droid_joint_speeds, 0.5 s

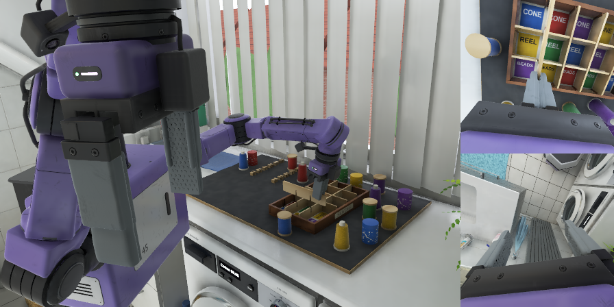R joints 162 -8 -52 59 86 -154 25, 404 -410 494, 0 0 -100, 0 100 0, 94. L joints 103 76 83 102 -36 -136 46, 442 421 109, -18 11 -98, 52 86 0, 3. Torso joints 741. Base. Camera 546 -631 622, -32 89 -33, 95 31 -7

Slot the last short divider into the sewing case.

[0.00, 0.00, 0.00, 0.00, 0.00, 0.00, 0.00, 0.00, -0.02, 0.00, -0.01, 0.01, -0.04, 0.05, -0.03, 1.00, 0.000, 0.000, 0.000, 0.000]
